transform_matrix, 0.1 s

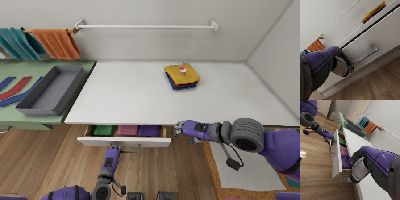R 303 -145 884, 7 11 -99, 49 86 13, 40, tips 15 19 124, 21 74 125, 4 74 125, -12 75 122. L 295 171 704, 49 1 -87, -87 1 -49, 0, tips 15 -44 123, 21 -51 125, 5 -48 122, -12 -49 121. Base. Head 0 52. Camera 141 0 1356, 62 0 -78, 0 -100 0
right matrix: -0.869 0.491 0.068 0.303 0.495 0.862 0.111 -0.145 -0.004 0.130 -0.992 0.884; gripper: 0.040; thumb: 0.015 0.019 0.124; index: 0.021 0.074 0.125; middle: 0.004 0.074 0.125; ring: -0.012 0.075 0.122
left matrix: 0.000 -0.871 0.492 0.295 -1.000 0.005 0.010 0.171 -0.011 -0.492 -0.870 0.704; gripper: 0.000; thumb: 0.015 -0.044 0.123; index: 0.021 -0.051 0.125; middle: 0.005 -0.048 0.122; ring: -0.012 -0.049 0.121
base: 0.000 0.000 0.000
head: 0.000 0.902

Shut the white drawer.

right matrix: -0.869 0.491 0.067 0.303 0.495 0.862 0.111 -0.145 -0.004 0.130 -0.992 0.884; gripper: 0.041; index: 0.021 0.075 0.125
left matrix: 0.002 -0.870 0.493 0.315 -1.000 0.004 0.012 0.173 -0.012 -0.493 -0.870 0.706; thumb: 0.020 -0.077 0.103; index: 0.019 -0.029 0.114; middle: 0.005 -0.043 0.119; ring: -0.012 -0.046 0.119
head: 0.000 0.903
